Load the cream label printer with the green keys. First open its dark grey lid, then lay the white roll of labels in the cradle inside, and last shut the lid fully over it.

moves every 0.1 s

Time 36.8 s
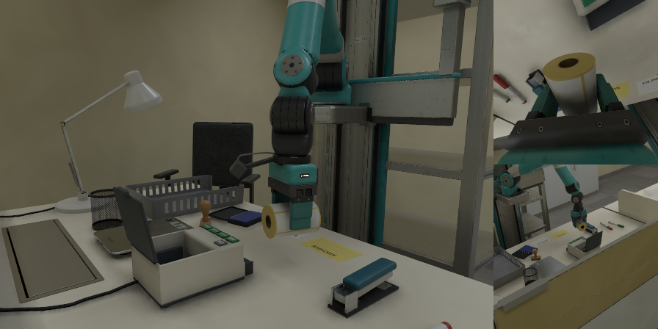C509 R523553412500600500471500596061e536435447

R461483496500534500500
R460490497500534500500
R460493497500535500500
R459497496500535500500
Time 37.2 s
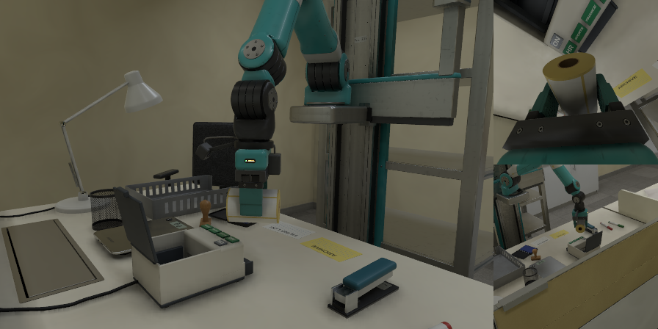C509 R508548411500600500516500599061e527435452

R458499495500535500500
R453502495500535500500
R451504495500533500500
R453508494500526501500
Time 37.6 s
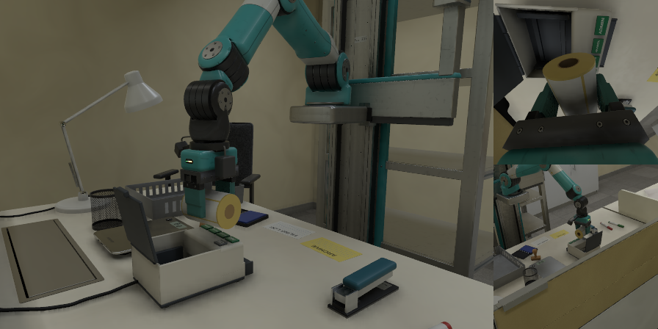C509 R485549408501600500568499573061e516443453

R458510493500518501500
R469512494500510500500
R482510496
R492506497
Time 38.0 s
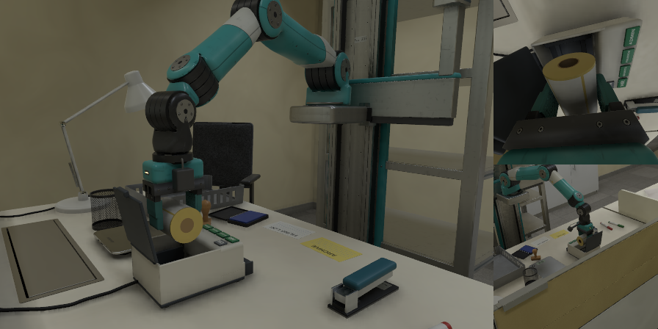C509 R472554406501600500580499560061e509455454

hold
hold
hold
R501509500
